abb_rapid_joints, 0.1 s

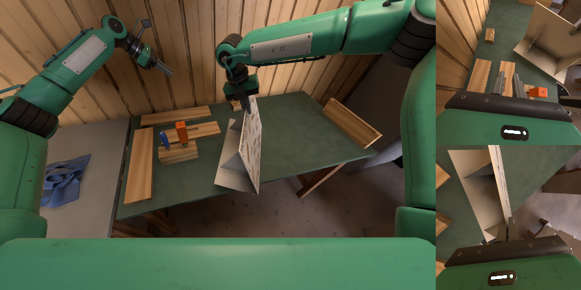R joints 118 17 -117 90 -69 94 76, 590 -113 1116, -6 -37 -93, -21 -91 37, 3. L joints 87 37 -67 64 112 -77 -50, 775 207 1175, 18 -68 -71, -97 -25 0, 18. Torso joints 674. Base. Head 0 50. Camera 134 1 1460, 64 0 -77, 0 -100 0
T_ROB_R: MoveAbsJ [118.0,16.7,-117.1,90.1,-69.0,94.2,76.3], vmax, fine, tool0;
T_ROB_R: g_MoveTo 2.6;
T_ROB_L: MoveAbsJ [86.7,37.0,-67.4,63.7,111.8,-77.4,-49.7], vmax, fine, tool0;
T_ROB_L: g_MoveTo 18.0;
Set_torso [674.1];
Set_base [0.0,0.0,0.0];
Set_head [-0.1,50.0];

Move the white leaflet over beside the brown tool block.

T_ROB_R: MoveAbsJ [118.5,15.4,-115.8,91.4,-63.4,94.6,87.8], vmax, fine, tool0;
T_ROB_R: g_MoveTo 0.0;
T_ROB_L: MoveAbsJ [86.6,36.9,-67.3,63.4,111.9,-77.6,-49.9], vmax, fine, tool0;
